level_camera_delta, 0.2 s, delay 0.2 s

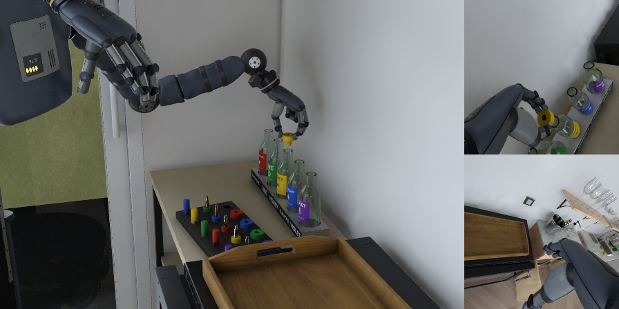R -168 253 913, 0 100 0, 93 0 -36, 96, tips 15 -12 123, 21 106 124, 4 106 125, -13 107 122, -28 104 102. L 157 593 1680, 0 100 0, -98 0 19, 26, tips 15 -25 124, 23 -66 126, 7 -66 125, -10 -42 56, -22 -41 51. Base. Camera 819, 0 36 93, 100 0 0

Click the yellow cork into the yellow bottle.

R500500500 L500515501500500500485t504464485i497521492m499517493r500500500l501501500 B500500500
